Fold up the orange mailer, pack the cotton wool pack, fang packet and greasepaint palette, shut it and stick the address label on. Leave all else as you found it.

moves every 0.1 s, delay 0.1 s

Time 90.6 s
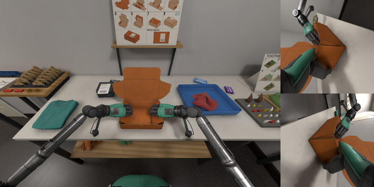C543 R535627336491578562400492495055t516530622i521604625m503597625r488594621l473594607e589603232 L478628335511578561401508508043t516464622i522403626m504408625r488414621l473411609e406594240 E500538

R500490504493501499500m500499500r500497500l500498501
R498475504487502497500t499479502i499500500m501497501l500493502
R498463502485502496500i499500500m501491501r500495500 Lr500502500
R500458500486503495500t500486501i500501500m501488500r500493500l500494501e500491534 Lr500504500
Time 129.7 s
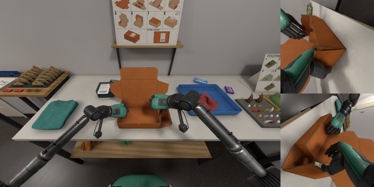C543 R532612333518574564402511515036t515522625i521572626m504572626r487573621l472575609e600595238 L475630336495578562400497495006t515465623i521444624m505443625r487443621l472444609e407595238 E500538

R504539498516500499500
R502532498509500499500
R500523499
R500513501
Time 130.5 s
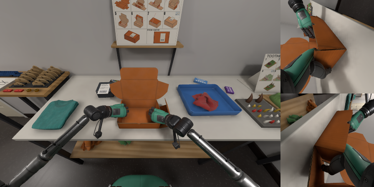C543 R533628334520561576402510517036t515521625i521572626m504572626r487573621l472575609e599597230 L475630336494578562400497495006t515465623i520444624m505444625r487443621l472444609e407595239 E500538

hold
Lt503486496i500506498m500508497
hold
R501504502t501501500i500499500m500499500r500499500l500499500
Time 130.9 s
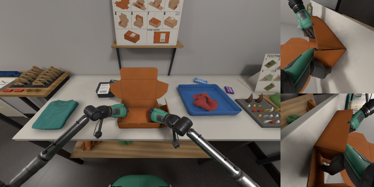C543 R532628334520562576402510517036t515521625i521572626m504572626r487573621l472575609e599597230 L475630336494578562400497494005t515465624i521445624m505444625r487443621l473444609e407595239 E500538

R501506502
R502508502
R501508504
R501509505t501501500
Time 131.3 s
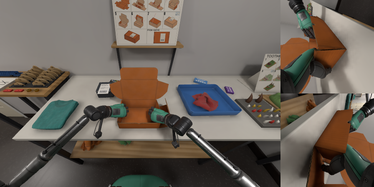C543 R532629334520562576402510517035t515522624i521571626m504571626r488572621l472574609e599598231 L475630336494578562400497495005t515465624i521445624m504444625r487443621l473444609e407595239 E500538

R501509507
R502509507
R502509506
hold
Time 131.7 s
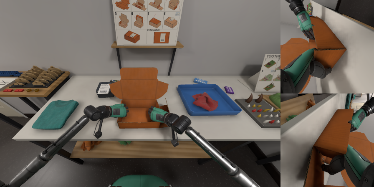C543 R532629336519563575402510517034t515522624i521571626m504571626r488572621l472574609e599598232 L475630336494578562400497494005t515465624i521445624m504445625r487443621l473444609e407595239 E500538

hold
Ri500496500m500496500r500498500l500498500 Lt503487496i500504499m500508496r500501500
Ri500494500m500494500r500495500l500496500 Lt503486496
Ri500494500m500494500l500495500
Ri500494500m500494500r500495500l500495500 Lt503486495r500502499
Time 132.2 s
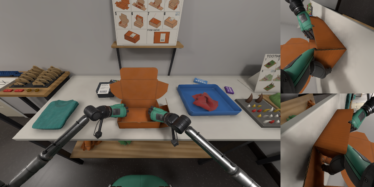C543 R532629336519563575402510517029t515522624i521567626m504567626r488569621l472571609e599598233 L475630336494578562400497494005t515465624i521445625m504445625r487444621l473444609e407595239 E500538

Ri500494500m500494500r500495500l500495500
Ri500494500m500494500r500495500l500494500
Ri500494500m500494500r500495500l500494500
Ri500494500m500494500r500495500l500494500
